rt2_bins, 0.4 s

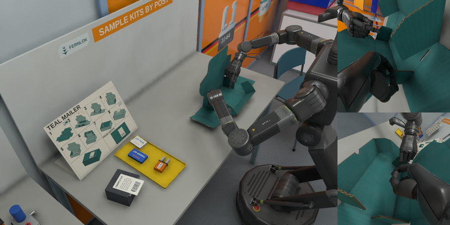R 479 -66 90, 4 15 -99, 0 99 15, 0, tips 33 78 94, 28 96 125, 5 40 64, -10 38 59, -22 37 55. L 515 133 46, 54 -8 -84, 2 100 -8, 0, tips 16 -38 105, 19 -51 108, 6 -45 63, -10 -43 56, -22 -42 51. Base. Camera -64 1311 1125, 45 -60 -66, -81 -58 -2

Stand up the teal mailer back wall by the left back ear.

0 83 87 153 161 143 136 255 128 128 128 129 134 126 128 128 128 128 128 128 128 128 128 127 128 128 128 128 128 255 128 128 128 128 128 128 128 128 128 128 128 128 128 128 128 128 128 128
